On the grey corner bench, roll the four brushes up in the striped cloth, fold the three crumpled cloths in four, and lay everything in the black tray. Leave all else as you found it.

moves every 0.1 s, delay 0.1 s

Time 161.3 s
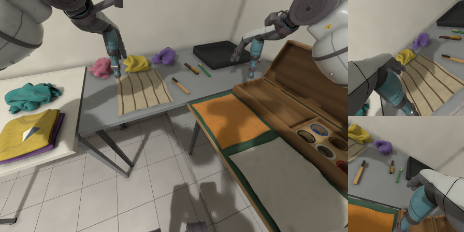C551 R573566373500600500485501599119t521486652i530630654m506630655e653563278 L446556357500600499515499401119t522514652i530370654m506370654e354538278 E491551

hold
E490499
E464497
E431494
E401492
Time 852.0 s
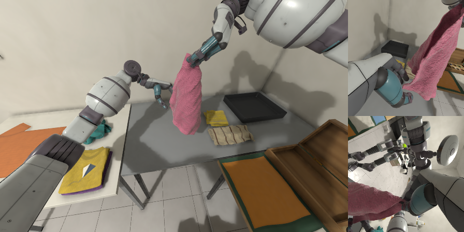C542 R515534357429571503495500400000t519548654i529560654m507561653e628526313 L492594373537571440415500447036t521470653i530414655m506413654e398593300 E490542

L501501495
hold
hold
L500500500
hold
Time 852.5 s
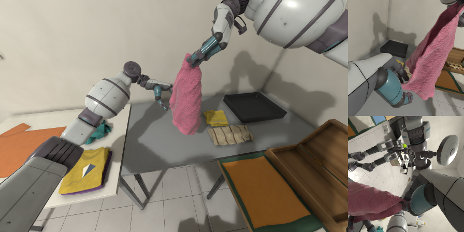C542 R515534357429571503495500400000t519548654i529560654m507561653e628526313 L493594371537571440415500447036t521470653i530414655m506413654e397594299 E490542

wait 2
Lt500498500i500503500m500503500
Lt500496500i500505500m500505500
Li500505500
Lt500497500i500505500m500505500
Lt500497500i500505500m500505500
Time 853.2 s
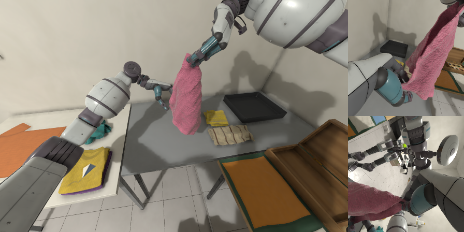C542 R515534357429571503495500400000t519548654i529560654m507561653e628526313 L493594371537571440415500447028t522467653i530419655m506418654e397594299 E490542

Lt500497500i500505500m500505500
Lt500497500i500505500m500505500
Lt500497500i500505500m500505500
Lt500496500i500505500m499505500
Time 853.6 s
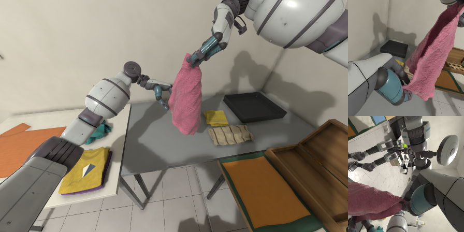C542 R515534357429571503495500400000t519548654i529560654m507561653e628526313 L493594371537571440415500447018t522463653i530425655m506425654e397594299 E490542

Lt500496500i500505500m499505500
Lt499496500i500506500m500505500
Lt499496500i500506500m500505500
Lt500496500i500506500m500505500
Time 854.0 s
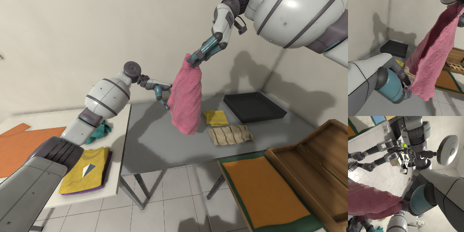C542 R515534357429571503495500400000t519548654i529560654m507561653e628526313 L493594371537571440415500447007t521459653i530432655m506431655e397594299 E490542

Lt500496500i500506499m500505500
Lt500496500i500505499m500505500
Lt500495500i500504499m500505500
Lt500494500
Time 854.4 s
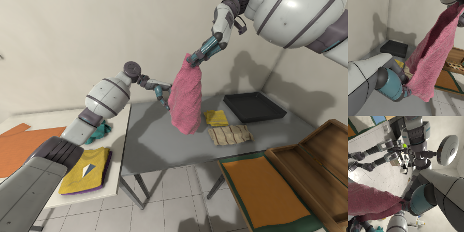C542 R515534357429571503495500400000t519548654i529560654m507561653e628526313 L493594371537571440415500447000t521456654i530436655m505437655e397594299 E490542

Lt501491497i500507497m501503498
Lt502477492i499517494m501508496
Lt504465485i498525489m501512493
Lt504463484i497526488m501513493
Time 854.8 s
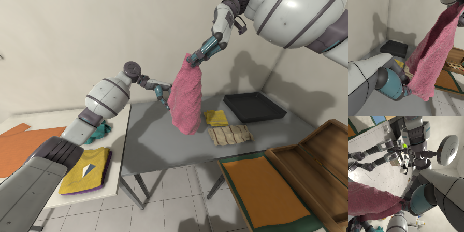C542 R515534357429571503495500400000t519548654i529560654m507561653e628526313 L493594371537571440415500447000t522454654i531437655m506439655e397594299 E490542

hold
hold
hold
hold
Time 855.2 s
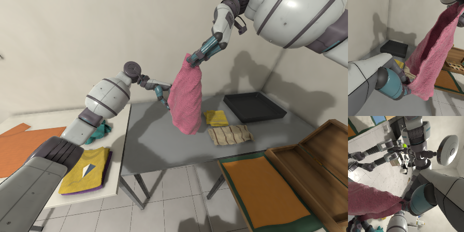C542 R515534357429571503495500400000t519548654i529560654m507561653e628526313 L493594371537571440415500447000t522453653i531438655m505441654e397594299 E490542

hold
hold
hold
hold
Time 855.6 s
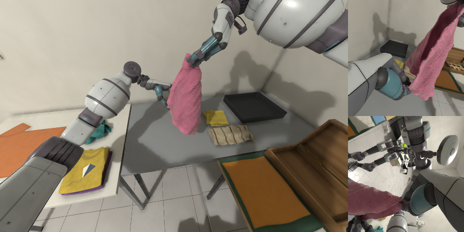C542 R515534357429571503495500400000t519548654i529560654m507561653e628526313 L493594371537571440415500447000t522453653i531438655m505441654e397594299 E490542

hold
hold
L499500500
R501501503500501501500 L496498501502498501500
R502503507500502502500 L491495501504495503500
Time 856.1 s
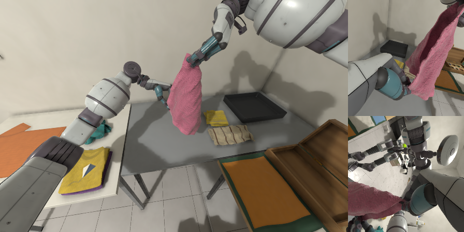C542 R515534357429571504495500400000t519548654i529560654m507561653e628526313 L492594371537571440415500447000t522453653i531438655m505441654e397594299 E490542

R504505511500504502500 L486491501505492505500
R505506513500505502500e505502496 L482488502507490506500
R505507514500506503500 L480487503508489506500
R505507515501506504500 L480486503508489507500
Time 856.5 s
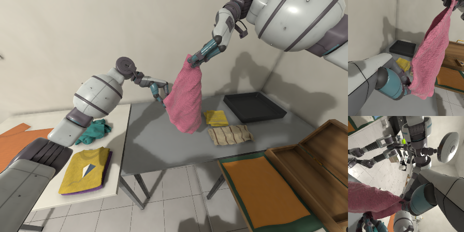C542 R516537362427568508489500401000t519548653i529560654m507561653e630528312 L486591372538579452422499437000t522453653i531438655m505441654e390592296 E490542

R506509516501506503500 L482486503507489507500
R505510516500506503500 L483485504508489506500
R504511516500507503500 L483486505508490507500
R504511516501507503500e507504494 L482484505507490508500
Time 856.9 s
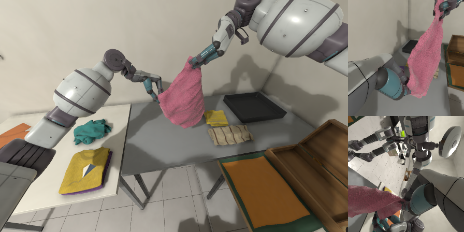C542 R518540369425565514481499402000t519548653i529560654m507561653e632531311 L478585375537587468434500425000t521453653i531438655m505441654e380587292 E490542

R504511516501508502500 L483482506506490509500e484478498
R504512517501508502500 L483481506506490510500
R504514517501509502500 L485480507506491510500
R504516518501509502500 L485481507506491510500
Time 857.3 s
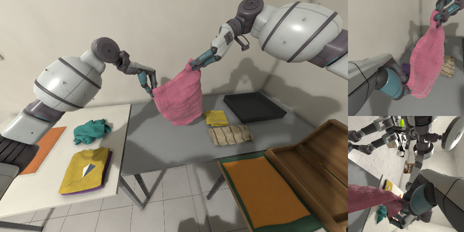C542 R520545377425562524470500405000t519548653i529560654m507561653e634533309 L471577378528594481446499416000t522453653i531438655m505441653e374579291 E490542

R503516517501509502500 L488482507506491510500
R502516517500508502500 L489482507506491510500
R502516516501508501500 L491484507505491509500
R501516516501508501500e504504496 L491486507504491508500
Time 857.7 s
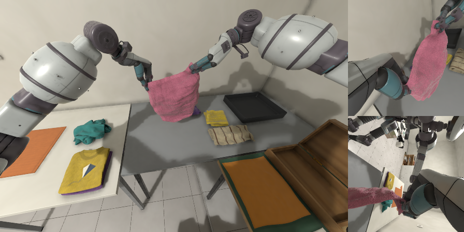C542 R521552384427560533458499409000t519548653i529560654m507561653e636537308 L465570382516598492457500410000t522453653i531438655m505441653e371570292 E490542

R501517516501508502500e504503496 L493487506503492508500
R501517517501508502500 L494488505503493508500
R500516515501507501500 L496490505503494507500
R500513512501506501500 L497492504502494505500
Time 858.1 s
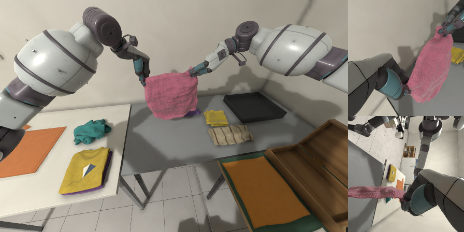C542 R521559392430558542448499414000t520548653i529560654m507561653e637539307 L461565385506600498468500405000t522453653i531438655m505441653e372564294 E490542

R500510509501505501500 L498494503501495504500
R500507506500504501500 L499496502501497503500
R499504503500502500500 L500497501501499502500
hold
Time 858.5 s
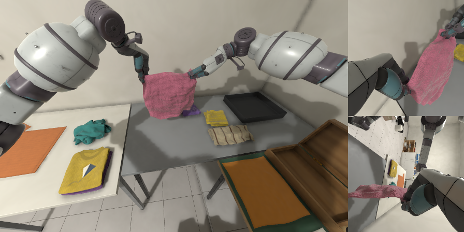C542 R521563396432557546443499418000t520548653i529561654m507561653e637541307 L460563386501600500474500403000t522453653i531438655m505441653e373560296 E490542

hold
hold
hold
hold
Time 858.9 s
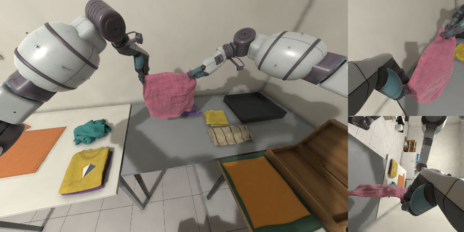C542 R521564396433557547443500418000t520548653i529561654m507561653e637541307 L460563386500600500474500404000t522453653i531438655m505441653e373560296 E490542

hold
hold
hold
hold
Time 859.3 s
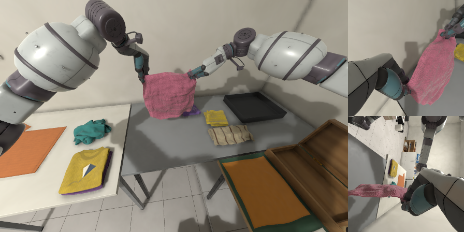C542 R521564396433557547443500418000t520548653i529561654m507561653e637541307 L460563386500600500474500404000t522453653i531438655m505441653e373560296 E490542

hold
hold
hold
hold
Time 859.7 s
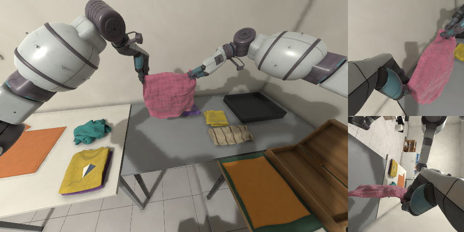C542 R521564396433557547443500418000t520548653i529561654m507561653e637541307 L460563386500600500474500404000t522453653i531438655m505441653e373560296 E490542

hold
hold
hold
hold
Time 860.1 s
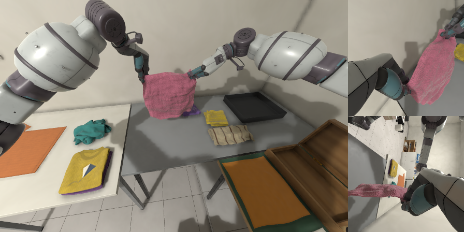C542 R521564396433557547443500418000t520548653i529561654m507561653e637541307 L460563386500600500474500404000t522453653i531438655m505441653e373560296 E490542

R500505502 L499506502
R501512504 L499513504
R501520505500501500500e500505500 L499521505
R501524506e500506500 L499525506
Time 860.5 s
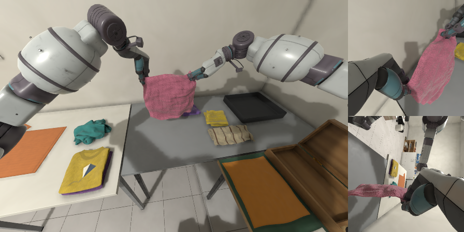C542 R521567397433557547443500418000t520548653i529561654m507561653e637542307 L460566387500600500474500404000t522453653i531438655m505441653e373561296 E490542

R501525504e499508501 L499526504
R501525502e500509500 L500525502
R501522501e500508500 L500522501
R501521500e500508500 L500521500
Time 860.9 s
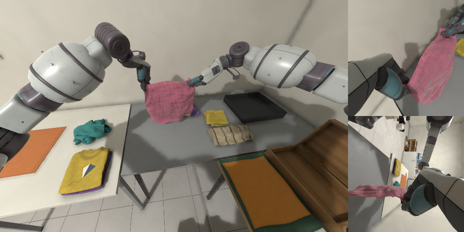C542 R522577398433557547442500418000t520548653i529561654m507561653e636545307 L460577388500600500474500404000t522453653i531438655m505441653e373566294 E490542

R500518498e502506497 L500518497499500501500
R501518493 L501518494498500501500
R502516487 L502517488497501501500
R504516482 L503517482497501501500
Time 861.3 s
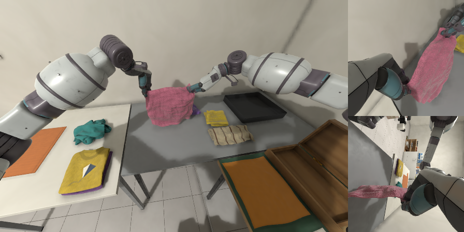C542 R522586396433557547442500418000t520548653i529561654m507561653e637548306 L460585387499600498474498404000t522453653i531438655m505441653e372571292 E490542

R504514478 L504514479498501501500
R505514476e515502484 L504514477497501501500e493504492
R504514475e514501484 L505514476497501501500
R504514476e514501483 L505513477497501500500
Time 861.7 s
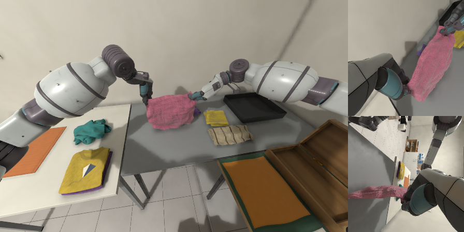C542 R524592387433557547442500419000t520548653i529561654m507561653e642550300 L462592377498600494472494404000t522453653i531438655m505441653e370574289 E490542

R504516478 L504516478497502500500
R504516481499501499500 L503516480
R503517481 L503517481499501500500
R503516481 L503516482500501500500t504465484
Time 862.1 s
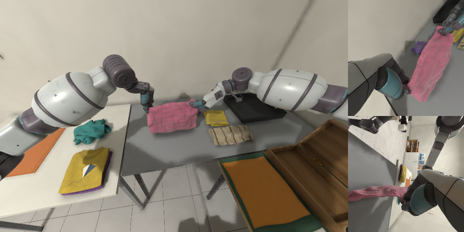C542 R525599378434558548441500419000t520548653i529561654m507561653e647551294 L464598368498600492470491405000t522452653i531438655m505441653e367577285 E490542

R503516481499500499500 L503516482500502500500
R503516482499501499500 L504516481499502500500
R503516482499501499500e507499490 L503516482
R504516482499501499500 L503517482499501500500
